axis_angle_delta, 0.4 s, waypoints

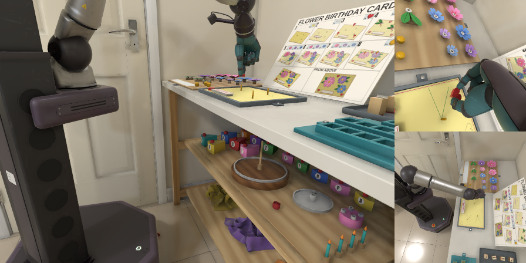R 452 -394 850, 0 0 -100, 99 13 0, 9, tips 15 30 124, 15 64 125, 6 44 71, -10 40 63, -21 40 57. Base. Camera -350 -697 901, 81 50 -31, 52 -85 0

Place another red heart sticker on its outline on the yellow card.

position: -2.3 -8.6 -2.4; rotation: -0.42 0.40 -0.81 0.6; gripper: 0.0; thumb: 0.0 0.2 -0.1; index: 0.0 -0.2 -0.1; middle: 0.0 0.0 0.0; ring: 0.0 0.0 0.0; little: 0.0 0.0 0.0
